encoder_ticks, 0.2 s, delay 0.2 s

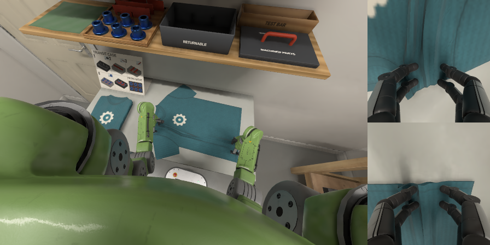R joints 12 -27 54 56 149 100 -43, 402 -268 16, 0 0 -100, -100 0 0, 45, tips 18 -31 147, 18 30 146, -18 30 146, -18 -29 146. L joints 22 -9 20 79 36 -110 13, 402 328 16, 0 -1 -100, -100 0 0, 43, tips 18 30 147, 18 -29 146, -18 -30 146, -18 27 146. Torso joints 838. Base. Camera 90 17 864, 43 12 -90, 27 -96 0
2188,1736,2667,2684,3747,3181,1558,45,18,-31,147,18,30,146,-18,30,146,-18,-29,146,2302,1946,2278,2951,2460,793,2201,43,18,30,147,18,-29,146,-18,-30,146,-18,27,146,838,0,0,2048

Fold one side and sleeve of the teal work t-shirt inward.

2188,1738,2663,2681,3748,3177,1560,0,18,-2,136,18,-8,130,-18,-9,130,-18,9,130,2302,1947,2276,2949,2458,795,2200,0,18,3,136,18,9,130,-18,7,131,-18,-9,130,838,0,0,2048
